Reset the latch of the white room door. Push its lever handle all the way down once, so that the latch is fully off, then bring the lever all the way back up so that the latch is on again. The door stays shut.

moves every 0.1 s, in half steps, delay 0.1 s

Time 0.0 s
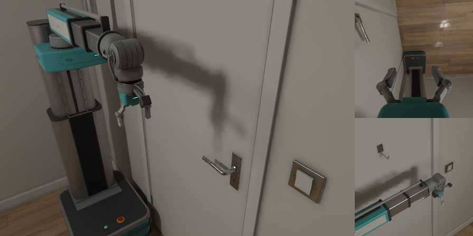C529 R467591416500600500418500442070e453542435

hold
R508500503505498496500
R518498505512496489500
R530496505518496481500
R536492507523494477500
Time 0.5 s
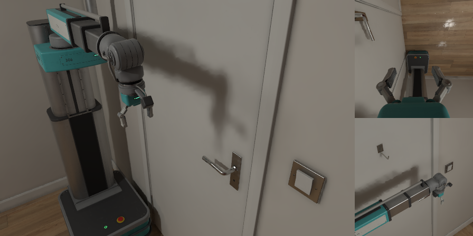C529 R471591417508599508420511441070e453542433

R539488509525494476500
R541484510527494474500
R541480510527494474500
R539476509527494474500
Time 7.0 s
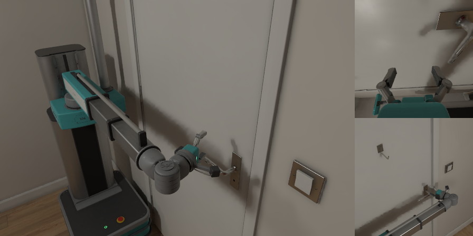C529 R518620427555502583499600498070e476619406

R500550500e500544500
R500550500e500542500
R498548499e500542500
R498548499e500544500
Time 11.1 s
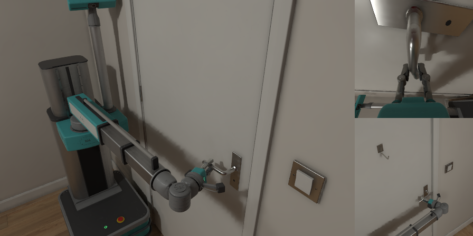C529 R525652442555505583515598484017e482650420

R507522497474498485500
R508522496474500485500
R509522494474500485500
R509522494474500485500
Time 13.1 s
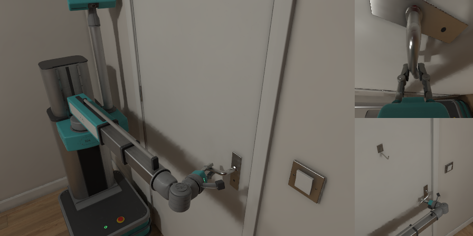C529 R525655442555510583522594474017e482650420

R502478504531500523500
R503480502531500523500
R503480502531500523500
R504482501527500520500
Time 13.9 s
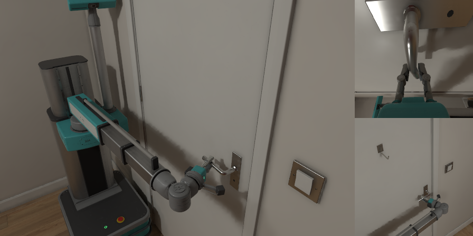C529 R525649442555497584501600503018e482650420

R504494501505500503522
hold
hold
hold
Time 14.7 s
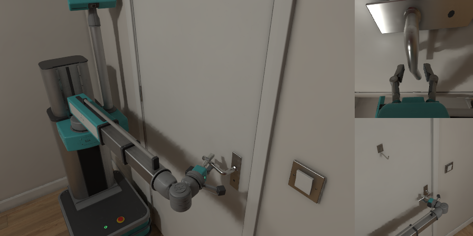C529 R525648442555496583500600505041e482650420

R479500470
R469502456497502498500
R466502449496502499500
R466502446496502499500
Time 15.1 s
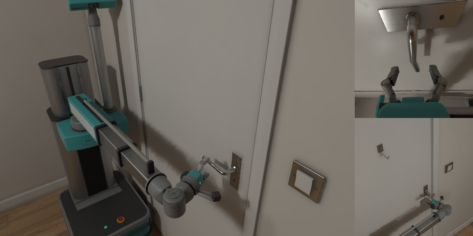C529 R519649433556498583500600503069e477650412

R468502447
R470504454498502499500
R475502462
R487502480498502499500
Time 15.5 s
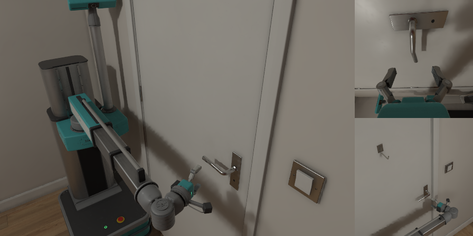C529 R513649423558498582501600501070e471650403

hold
hold
hold
hold
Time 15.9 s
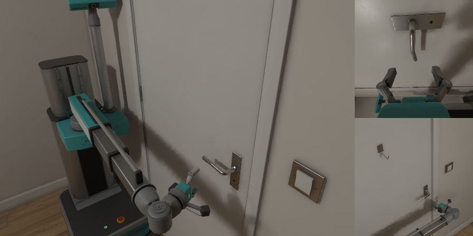C529 R513649422558499581501600501070e470650403

hold
hold
hold
hold
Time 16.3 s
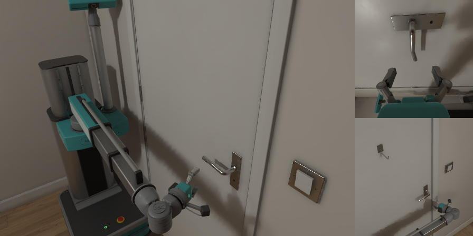C529 R513649422558499581501600501070e470650403

hold
hold
hold
hold
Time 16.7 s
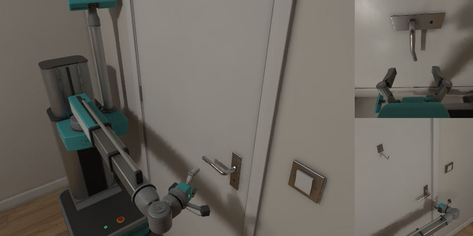C529 R513649422558499581501600501070e470650403

done
